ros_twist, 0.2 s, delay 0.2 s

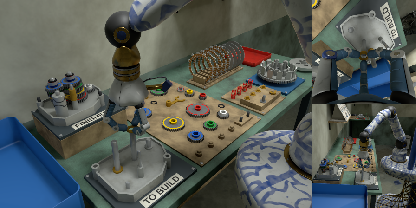R 304 387 123, 1 0 -100, -70 72 0, 20, tips 0 -19 132, 16 8 132, -15 8 132. Base. Camera -231 552 528, 79 -34 -51, -42 -91 -3

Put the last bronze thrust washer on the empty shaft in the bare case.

twist: {linear: {x: 0.001, y: 0.001, z: -0.119}, angular: {x: 0.00, y: 0.00, z: 0.00}}
gripper: {position: 0.006}
thumb: {thumb_x: 0.000, thumb_y: 0.000, thumb_z: 0.000}
index: {index_x: 0.000, index_y: 0.000, index_z: 0.000}
middle: {middle_x: 0.000, middle_y: 0.000, middle_z: 0.000}
cmd_vel: {linear: {x: 0.000, y: 0.000}, angular: {z: 0.00}}
